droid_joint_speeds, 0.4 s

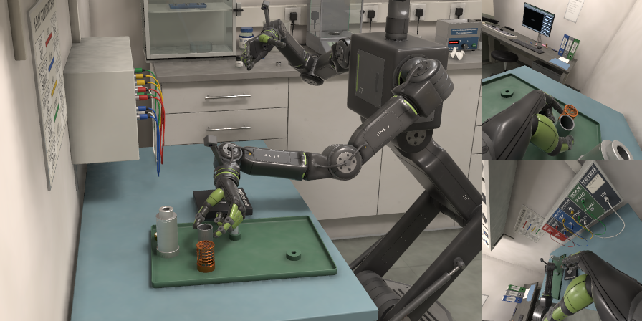R joints -4 65 34 133 114 -53 81, 355 -203 1145, -1 100 -6, 96 -1 -27, 96, tips 15 -12 123, 21 106 124, 4 106 125, -13 107 122, -28 104 102. L joints 52 7 -19 50 -45 -86 147, 687 381 873, 73 42 -54, 50 -87 0, 31, tips 15 -15 124, 15 -78 125, 7 -44 75, -10 -40 66, -22 -39 60. Torso joints 363. Base. Camera 987 1615 1519, -27 -89 -36, -96 29 0

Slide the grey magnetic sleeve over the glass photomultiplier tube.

[0.00, 0.00, 0.00, 0.00, 0.00, 0.00, 0.00, 0.00, 0.000, 0.000, 0.000, 0.000, 0.000, 0.000, 0.000, 0.000, 0.000, 0.000, 0.000, 0.000, 0.000, 0.000, 0.000, 0.03, -0.01, 0.00, -0.10, 0.00, 0.05, 0.05, 0.68, 0.000, 0.000, 0.000, 0.000, 0.000, 0.000, 0.000, 0.000, 0.000, 0.000, 0.000, 0.000, 0.000, 0.000, 0.000, 0.000, 0.000, 0.000, 0.000]
